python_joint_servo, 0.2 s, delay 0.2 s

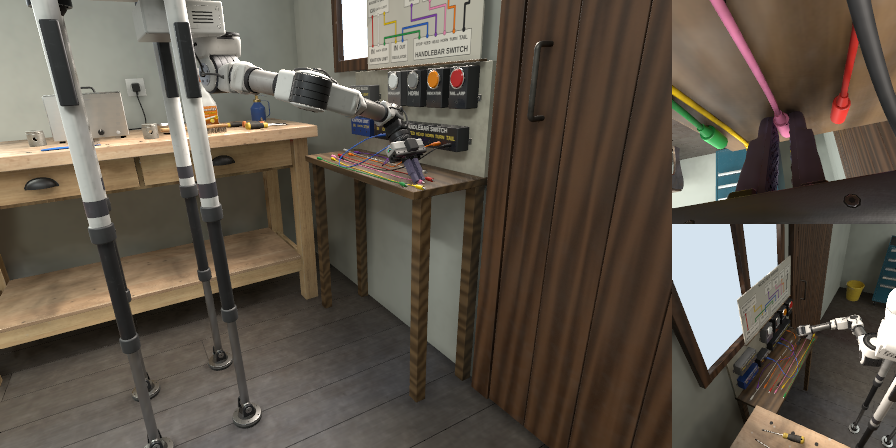R joints 75 82 -105 97 45 -96 120, 688 -363 776, -3 -63 -77, 100 -5 0, 11. Torso joints 618. Base. Camera -112 -1271 1061, 46 82 -33, 86 -50 -5
arm.servo_j([1.310, 1.433, -1.835, 1.697, 0.794, -1.670, 2.097])
arm.gripper.move(0.011)
torso.move(0.618)
base.move(0.000, 0.000, 0.000)

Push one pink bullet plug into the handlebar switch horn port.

arm.servo_j([1.318, 1.497, -1.800, 1.765, 0.835, -1.672, 2.047])
arm.gripper.move(0.000)
